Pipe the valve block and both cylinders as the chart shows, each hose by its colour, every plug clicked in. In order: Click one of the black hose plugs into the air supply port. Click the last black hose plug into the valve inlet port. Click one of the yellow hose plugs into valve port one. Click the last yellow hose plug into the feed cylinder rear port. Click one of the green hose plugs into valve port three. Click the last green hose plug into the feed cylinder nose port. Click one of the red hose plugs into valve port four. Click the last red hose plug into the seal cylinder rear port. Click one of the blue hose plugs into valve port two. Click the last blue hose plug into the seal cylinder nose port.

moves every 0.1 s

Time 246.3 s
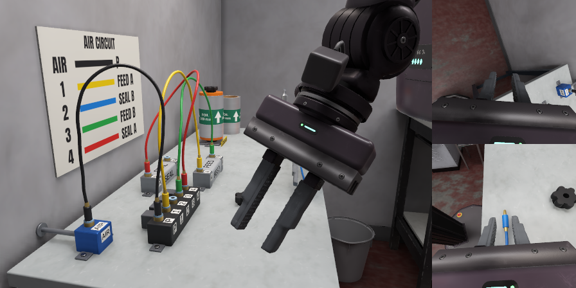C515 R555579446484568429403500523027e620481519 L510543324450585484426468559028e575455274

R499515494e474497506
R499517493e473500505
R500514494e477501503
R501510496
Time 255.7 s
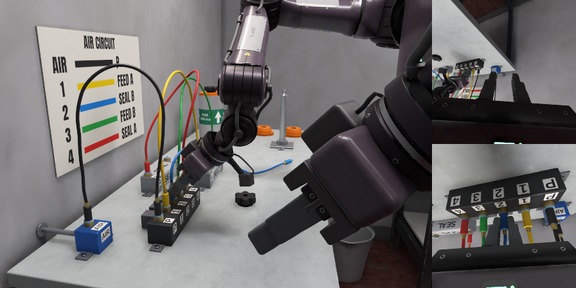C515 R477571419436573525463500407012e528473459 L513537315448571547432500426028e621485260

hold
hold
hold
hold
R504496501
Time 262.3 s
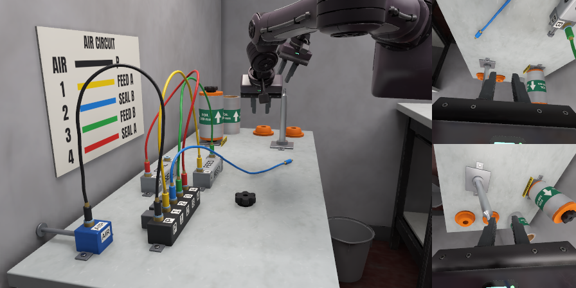C515 R561522569467589532406471484027e636437593 L536542501511574566401501515028e552480383

L535537522499513501500e474496527
L533540520499513501500e472496530
L530540519499514501500
L528541517499515500500
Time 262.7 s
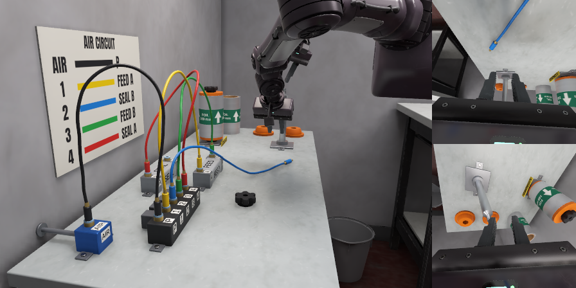C515 R561522569467589532406471484027e636437593 L550560510524575561407500536028e540479396

L526541516499516500500
L522537513499515501500
L517529510500514501500
L511520506500510501500
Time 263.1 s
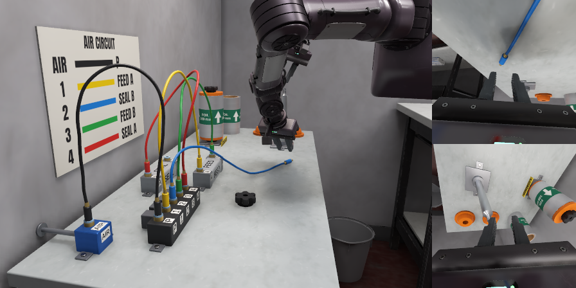C515 R561523569467589532406471484027e636437593 L558575516536576554417500556028e531484411

L507512503499506501500
L504505501
L501501500500501500500
hold
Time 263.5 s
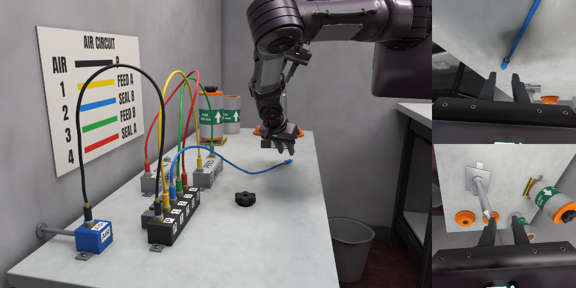C515 R562522569467589532406471484027e636437593 L559577517538577552419500559028e530485415

hold
L502502501
L503507503500500500504
L504511505
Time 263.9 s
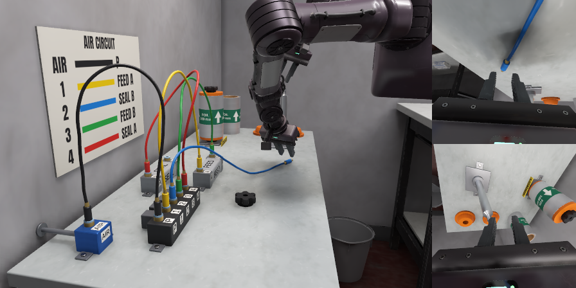C515 R562522569467589532406471484027e636437593 L560580517538577552419500559028e529486416

L504513505
L504513504e497506512
L504512504e497504512
L503509503
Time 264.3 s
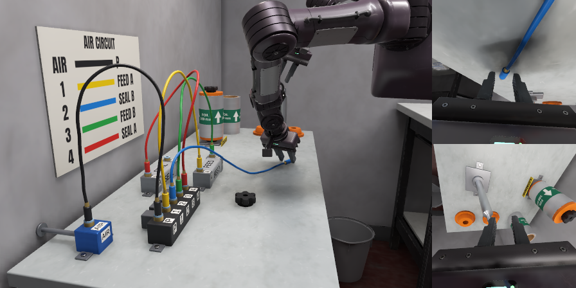C515 R562523569467589532406471484027e636437593 L561585520538577552419500559032e528488421

L503507501
L501503501
hold
hold
L501500500500499501469
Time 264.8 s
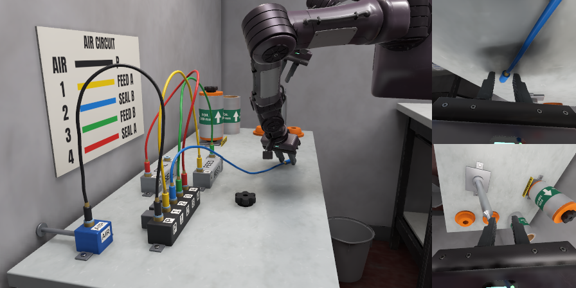C515 R562522569467589532406471484027e636437593 L561586520538577552419500559032e528489422

hold
L501500500500500500500
hold
hold
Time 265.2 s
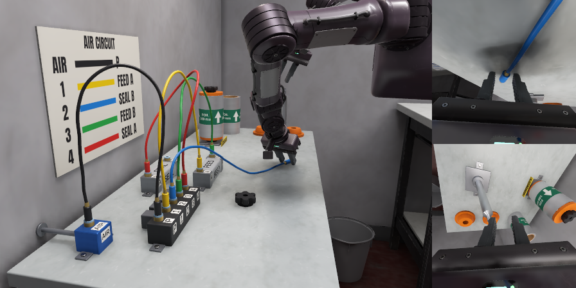C515 R562522569467589532406471485027e636437593 L562586520538577552419500559025e528489422

hold
hold
hold
hold
